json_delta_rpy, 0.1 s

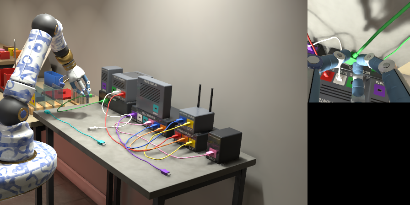R 515 298 111, 48 -13 -87, 29 96 2, 6, tips 0 -23 145, 4 2 145, -6 2 147. Base. Camera -424 -1419 653, 59 75 -28, 80 -60 6

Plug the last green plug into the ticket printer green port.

{"arm": {"position": {"x": 13.2, "y": 2.7, "z": 1.4}, "rotation": {"roll": 0.0, "pitch": -0.1, "yaw": 4.2}, "grip": 0.30, "thumb": {"thumb_x": 0.0, "thumb_y": 3.0, "thumb_z": -3.5}, "index": {"index_x": -2.5, "index_y": -1.5, "index_z": -6.5}, "middle": {"middle_x": 3.0, "middle_y": -1.5, "middle_z": -6.5}}}
